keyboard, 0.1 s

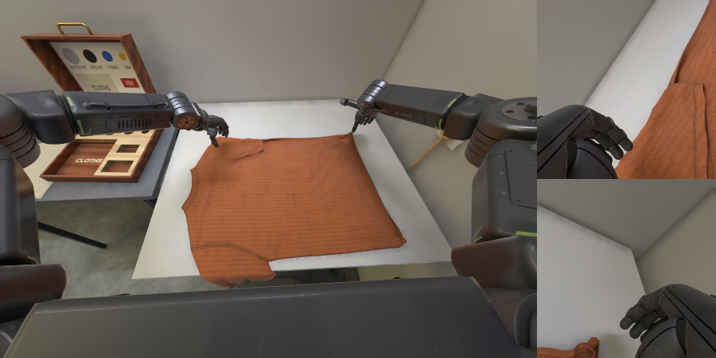R 345 466 563, 1 100 2, 57 -2 82, 47, tips 13 10 105, 18 69 105, 3 69 105, -10 69 102, -23 71 92. L -172 456 476, -1 100 0, -42 0 -91, 46, tips 13 -10 105, 17 -68 105, 3 -69 106, -10 -69 102, -23 -71 92. Base. Head -3 56. Camera 1324, 0 83 55, 100 0 0

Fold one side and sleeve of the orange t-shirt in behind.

R> d1 r1 s4 e1 L> d3 f4 s4 e1
